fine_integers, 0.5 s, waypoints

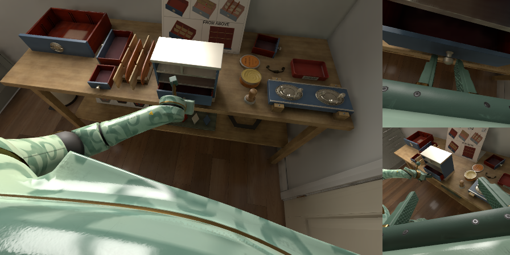R 413 -322 484, 48 76 -45, 85 -53 1, 110. L 511 192 60, 66 11 -74, 16 -99 0, 32. Base. Head 19 62. Camera 115 21 650, 45 15 -88, 32 -95 0
41332,-32219,48392,-20225,-11289,-12551,11000,51056,19180,6015,-28690,-2279,-10984,3157,0,0,0,3269,10796

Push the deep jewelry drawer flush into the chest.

41352,-32231,48380,-20225,-11288,-12549,11000,54881,19694,6483,-28698,-2274,-10974,3157,-7,-24,-1,3269,10796
